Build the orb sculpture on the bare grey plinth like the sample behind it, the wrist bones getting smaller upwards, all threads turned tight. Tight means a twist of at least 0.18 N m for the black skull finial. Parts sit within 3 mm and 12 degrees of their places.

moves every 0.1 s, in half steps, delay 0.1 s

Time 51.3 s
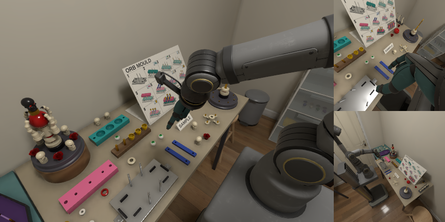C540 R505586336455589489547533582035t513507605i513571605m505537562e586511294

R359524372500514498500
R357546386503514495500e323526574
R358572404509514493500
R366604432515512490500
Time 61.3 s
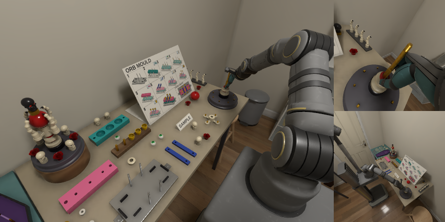C540 R587625454470595511535500594012t514522605i513555605m506538553e592540357

hold
hold
R500500500t500504499i501496499
Rt500499500i500499500
Ri500501500
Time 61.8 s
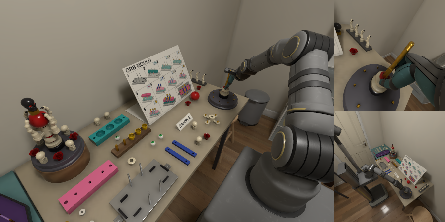C540 R587625454470595512535500594012t514522604i513555605m506538553e592540357

Rt500498500i500502500
Rt500498500i500502500
Rt500497500i500503500
Rt500492500i500510500m500499503
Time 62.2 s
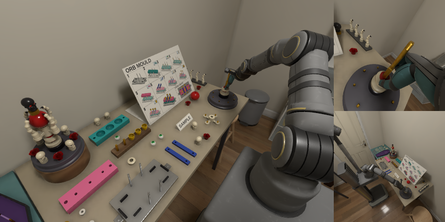C540 R587625454470595512535500594015t514519605i513557605m506538553e592540357

Rt499494500i500510500m500499506
Ri500506500m500498506
Rm500500505
Rm500500504
